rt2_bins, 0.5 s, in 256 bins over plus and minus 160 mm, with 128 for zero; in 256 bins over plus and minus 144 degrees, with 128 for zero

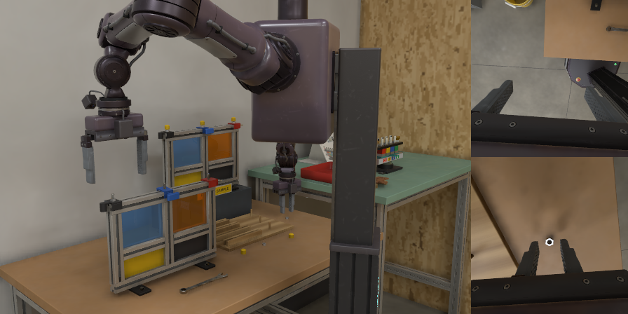R 191 -708 758, 0 0 -100, -67 -74 0, 32. L 363 303 1116, 0 0 -100, -50 -87 0, 110. Base. Camera -164 1223 1344, 28 -94 -19, -96 -28 -1

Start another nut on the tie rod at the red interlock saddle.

0 127 129 112 128 128 121 255 128 128 128 128 128 128 0 128 128 128
